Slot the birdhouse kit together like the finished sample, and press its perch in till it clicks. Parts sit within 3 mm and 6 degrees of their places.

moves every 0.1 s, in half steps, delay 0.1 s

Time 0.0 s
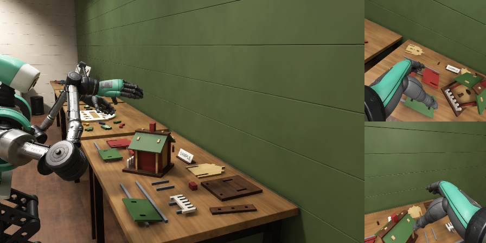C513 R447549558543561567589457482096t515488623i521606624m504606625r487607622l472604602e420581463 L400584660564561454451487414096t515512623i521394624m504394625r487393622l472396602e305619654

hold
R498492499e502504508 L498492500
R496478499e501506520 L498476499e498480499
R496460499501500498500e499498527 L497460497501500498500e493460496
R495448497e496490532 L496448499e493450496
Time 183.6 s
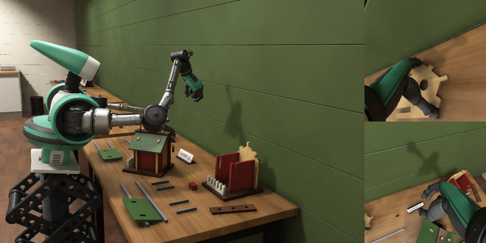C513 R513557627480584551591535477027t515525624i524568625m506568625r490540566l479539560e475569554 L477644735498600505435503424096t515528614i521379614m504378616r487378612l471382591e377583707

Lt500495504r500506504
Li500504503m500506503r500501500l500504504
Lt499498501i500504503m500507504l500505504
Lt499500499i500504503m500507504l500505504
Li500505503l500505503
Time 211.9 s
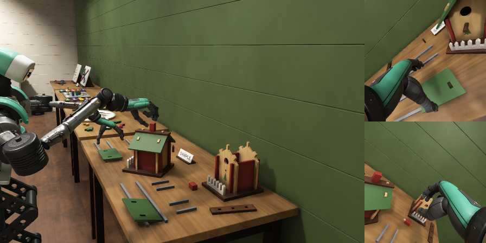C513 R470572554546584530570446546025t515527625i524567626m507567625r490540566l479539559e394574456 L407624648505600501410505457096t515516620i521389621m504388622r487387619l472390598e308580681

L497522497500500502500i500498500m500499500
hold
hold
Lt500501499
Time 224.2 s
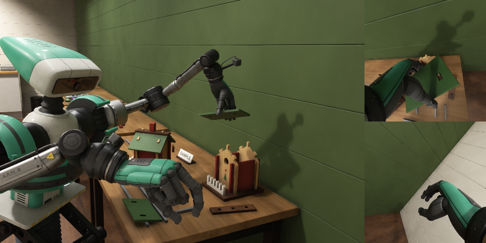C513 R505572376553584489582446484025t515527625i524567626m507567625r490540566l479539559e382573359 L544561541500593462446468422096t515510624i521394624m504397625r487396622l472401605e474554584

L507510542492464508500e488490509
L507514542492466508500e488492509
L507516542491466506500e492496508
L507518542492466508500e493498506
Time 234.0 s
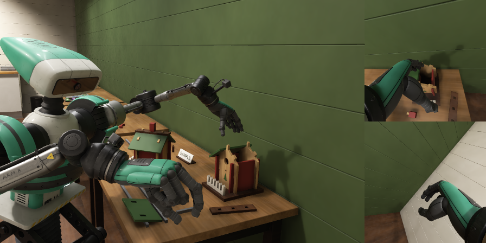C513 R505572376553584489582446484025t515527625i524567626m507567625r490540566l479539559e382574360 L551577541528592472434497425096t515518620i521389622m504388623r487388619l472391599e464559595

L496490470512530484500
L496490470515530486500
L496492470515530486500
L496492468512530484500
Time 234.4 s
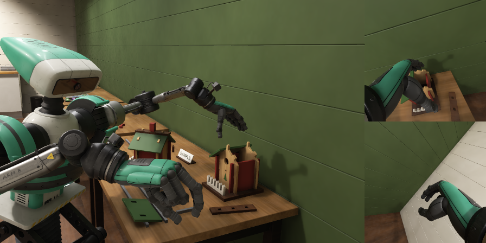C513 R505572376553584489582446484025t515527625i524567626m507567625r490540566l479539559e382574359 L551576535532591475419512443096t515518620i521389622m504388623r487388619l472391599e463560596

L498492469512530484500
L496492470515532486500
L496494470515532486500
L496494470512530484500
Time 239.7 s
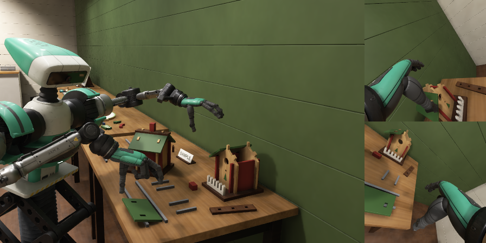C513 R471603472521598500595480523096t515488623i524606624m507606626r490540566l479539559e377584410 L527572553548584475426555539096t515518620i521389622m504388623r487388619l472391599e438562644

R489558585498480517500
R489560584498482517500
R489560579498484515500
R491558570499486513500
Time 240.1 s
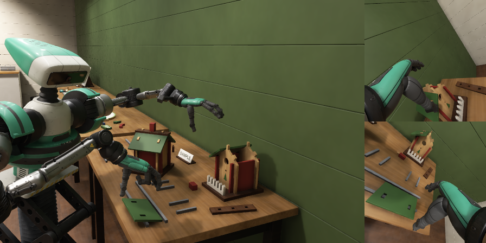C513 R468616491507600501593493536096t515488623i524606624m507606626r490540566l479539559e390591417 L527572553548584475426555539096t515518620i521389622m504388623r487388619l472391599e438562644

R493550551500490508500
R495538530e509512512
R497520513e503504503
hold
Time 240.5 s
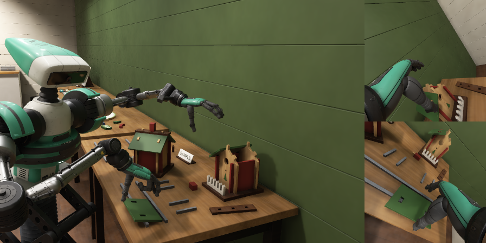C513 R466627502501600500590499543096t515488623i524606624m507606626r490540566l479539559e396596423 L527572553548584475426555539096t515518620i521389622m504388623r487388619l472391599e438562644

hold
hold
hold
hold
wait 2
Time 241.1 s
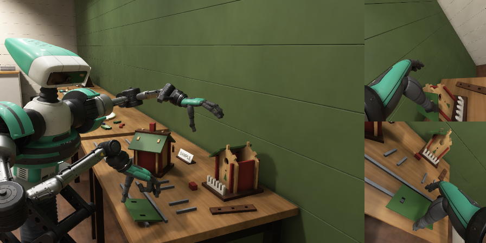C513 R466628502501600500590499543096t515488623i524606624m507606626r490540566l479539559e396596423 L527572553548584475426555539096t515518620i521389622m504388623r487388619l472391599e438562644

hold
R500500498
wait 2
R500500500
hold
R498502500
R489516499
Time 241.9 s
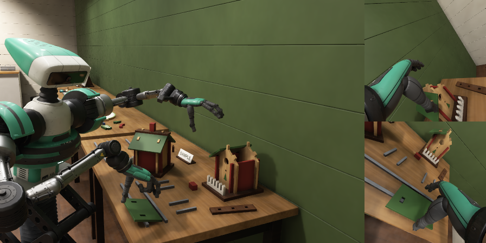C513 R466628502501600500590499543096t515488623i524606624m507606626r490540566l479539559e396596422 L527572553548584475426555539096t515518620i521389622m504388623r487388619l472391599e438562644

R481530497
R480536495500498500500
R483532496
R489526497
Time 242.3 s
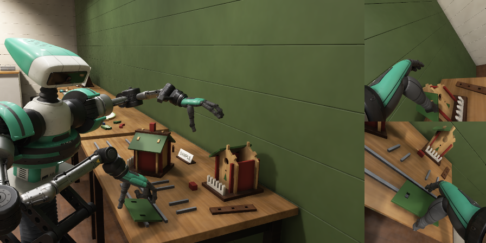C513 R463634502501600501590499544096t515488623i524606624m507606626r490540566l479539559e392598421 L527572553548584475426555539096t515518620i521389622m504388623r487388619l472391599e438562644

R496520499
R500518500
R500514500
R498508500
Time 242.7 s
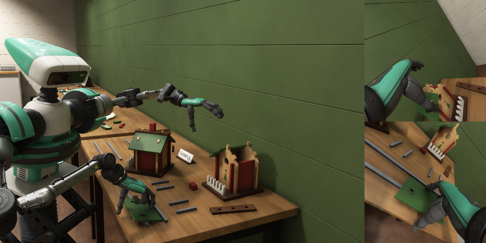C513 R462639501501600501590499544096t515488623i524606624m507606626r490540566l479539559e390600421 L527572553548584475426555539096t515518620i521389622m504388623r487388619l472391599e438562644

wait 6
R500502500
R500504500
R498504499m500500499
R495504497
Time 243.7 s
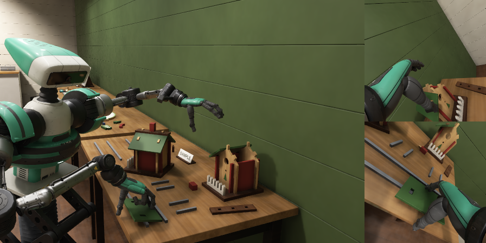C513 R462639501502600501590498544096t515488623i524606624m506606625r490540566l479539559e389601421 L527572553548584475426555539096t515518620i521389622m504388623r487388619l472391599e438562644

R495502497
R493502498m499498501
R493502496m499497501
R493502496i500499500m500496501
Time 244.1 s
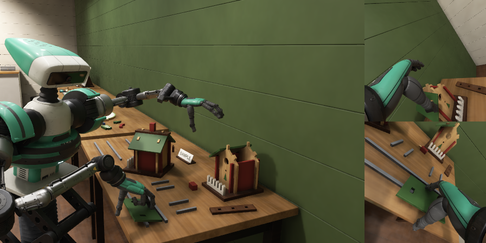C513 R461639501502600501590498544096t515488623i524607624m506609624r490540566l479539559e388600421 L527572553548584475426555539096t515518620i521389622m504388623r487388619l472391599e438562644

Ri500498501m500494502
hold
Rm500493502
hold
Rm500493501
Rm500492501
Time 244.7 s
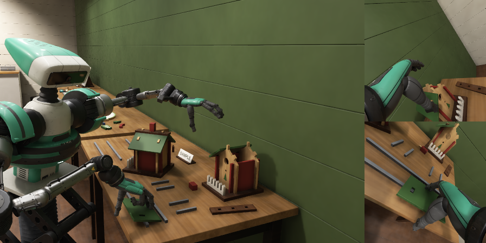C513 R460639501502600501590498544096t515487623i524606624m506609625r490540566l479539559e388600420 L527572553548584475426555539096t515518620i521389622m504388623r487388619l472391599e438562644

hold
Rm500492502
hold
Rm500492502
R498504499
R495504497
R493504496i500501500
R493504496m501491502
R493504496
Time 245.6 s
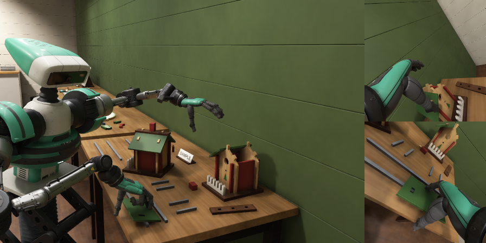C513 R460639500502600501590497544096t515487623i524606624m506608625r490540566l479539559e387600420 L527572553548584475426555539096t515518620i521389622m504388623r487388619l472391599e438562644

R493504498
Rm500491501
R500504500m500491501
R502504501
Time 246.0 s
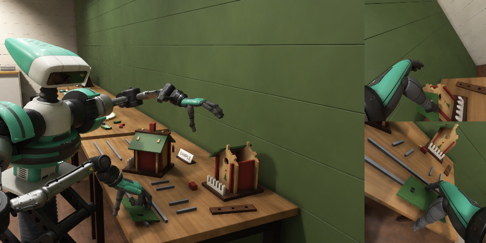C513 R459639500503600501590497544096t515487623i524605625m507607626r490540566l479539559e386600419 L527572553548584475426555539096t515518620i521389622m504388623r487388619l472391599e438562644

R502502501m500491501
R500498500
R500494498i500501500m500493501
R500490498m500495501
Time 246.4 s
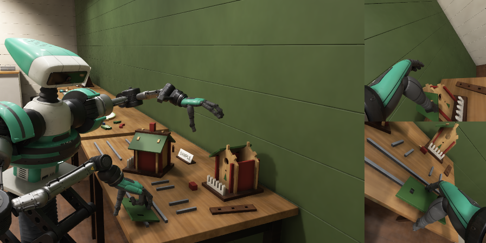C513 R460639500502600501590498544096t515487623i524605625m506603626r490540566l479539559e387600420 L527572553548584475426555539096t515518620i521389622m504388623r487388619l472391599e438562644

R500486500m500498500
R500484502m500504500
R500482502m500507499
R500478502
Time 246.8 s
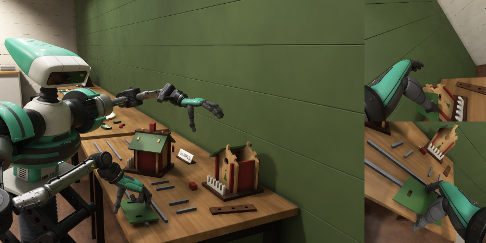C513 R460636500501600501590499544096t515488623i524606624m506600626r490540566l479539559e388599420 L527572553548584475426555539096t515518620i521389622m504388623r487388619l472391599e438562644

R510476506m500504499
R518476512
R520478513
R518478512
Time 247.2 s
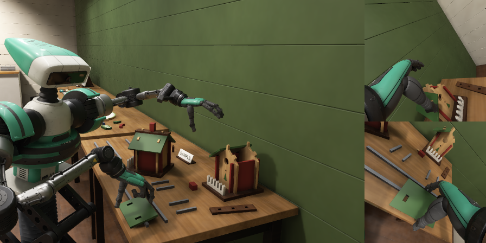C513 R462632502501600501590499544096t515487623i524606624m507606625r490540566l479539559e391598421 L527572553548584475426555539096t515518620i521389622m504388623r487388619l472391599e438562644

R512486505
hold
R500500500
hold
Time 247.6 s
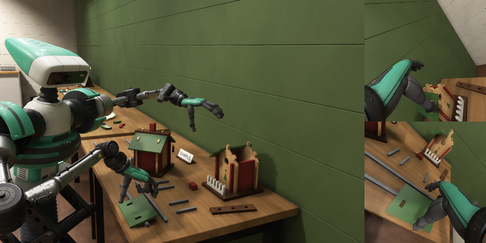C513 R464629503501600501590499544096t515487623i524606624m507606625r490540566l479539559e395598423 L527572553548584475426555539096t515518620i521389622m504388623r487388619l472391599e438562644

hold
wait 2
R495506497504500493500
R490514494506500484500e462504481
R487522491508502482500
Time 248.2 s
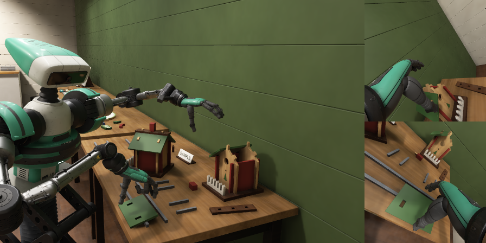C513 R464630503505600503590495544096t515487623i524606624m507606625r490540566l479539559e393598422 L527572553548584475426555539096t515518620i521389622m504388623r487388619l472391599e438562644

R487522491510502481500
R492524494509500485500
R498526499504500491500 L500500500
R500526502
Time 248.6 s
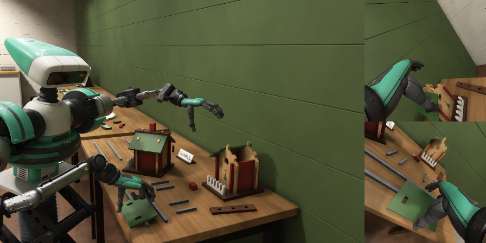C513 R462635502517598508588481543096t515487623i524606624m507606625r490540566l479539559e383600418 L527572553548584475426555539096t515518620i521389622m504388623r487388619l472391599e438562644

R502522501
R502512501
hold
R500500500
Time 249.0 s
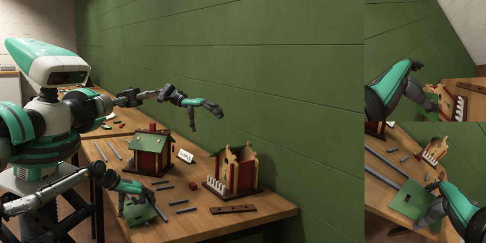C513 R463639502518598508588480542096t515487623i524606624m507606625r490540566l479539559e382602419 L527572553548584475426555539096t515518620i521389622m504388623r487388619l472391599e438562644

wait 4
R498500499499500502500
R495502497499500504500
R495502497497500505500
R495502497497500505500
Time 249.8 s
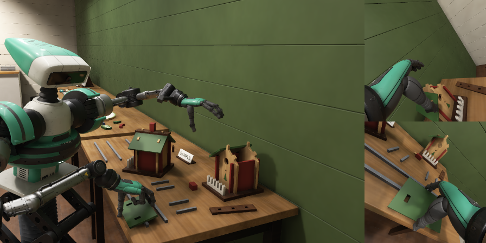C513 R462639502516598508589482542096t515487623i524606624m507606625r490540566l479539559e382602419 L527572553548584475426555539096t515518620i521389622m504388623r487388619l472391599e438562644

R491504498
R488506495
R488508495501500498500
R491508496501500496500
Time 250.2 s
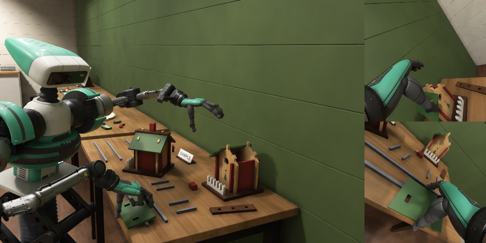C513 R461640501514599507589484543096t515487623i524606624m507606625r490540566l479539559e381602418 L527572553548584475426555539096t515518620i521389622m504388623r487388619l472391599e438562644

R493506496501500496500
R493504498
R496502499501500498500
hold
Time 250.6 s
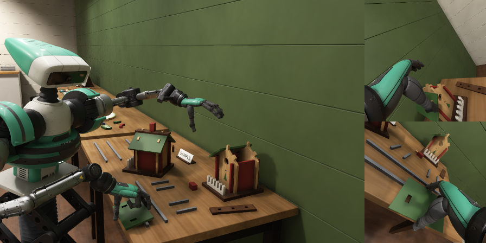C513 R459641500517598508589481543096t515487623i524606624m507606625r490540566l479539559e378602417 L527572553548584475426555539096t515518620i521389622m504388623r487388619l472391599e438562644

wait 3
R500500500
hold
Rt501501500
hold
hold
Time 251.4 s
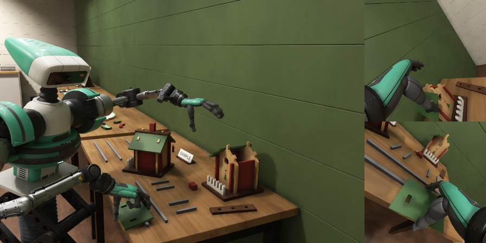C513 R459641500518598508588481542096t515488623i524606624m507606625r490540566l479539559e377602417 L527572553548584475426555539096t515518620i521389622m504388623r487388619l472391599e438562644

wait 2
Rt499500500
Rt499504501i500496501m500499500
Rt499511502i500492501m500495500
Rt500506502i500495501
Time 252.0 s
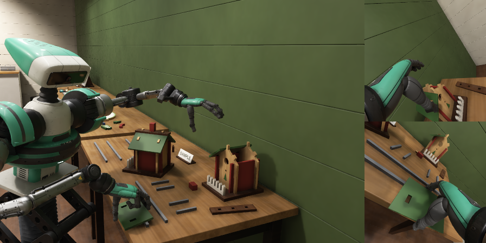C513 R459641500518598508588481542096t515489623i524604625m507606625r490540566l479539559e377602417 L527572553548584475426555539096t515518620i521389622m504388623r487388619l472391599e438562644

Ri500499501m500495500
Rt501509502i500495502m500498501
Rt501516503i499491502m500496501r500500498l500500498
Rt501522503i499487502m500493501r500500497
